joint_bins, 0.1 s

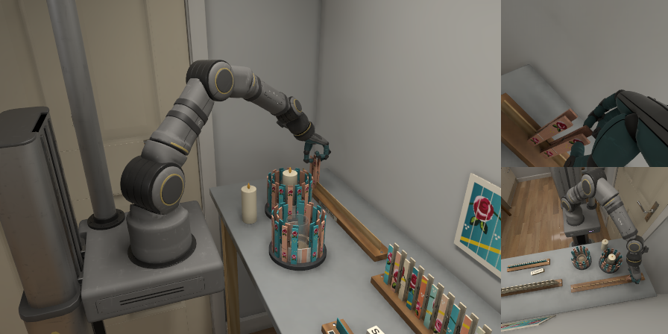R joints -39 42 -9 81 -28 29 54, 570 272 106, 0 0 -100, 100 1 0, 12, tips 14 22 90, 14 56 91, 5 36 62. Torso joints 587. Base. Camera 38 -751 634, 27 86 -43, 95 -30 -2

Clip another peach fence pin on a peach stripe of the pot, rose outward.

128 128 128 128 128 128 128 43 128 127 128 128 129 129 128 127 129 128 128 128 128
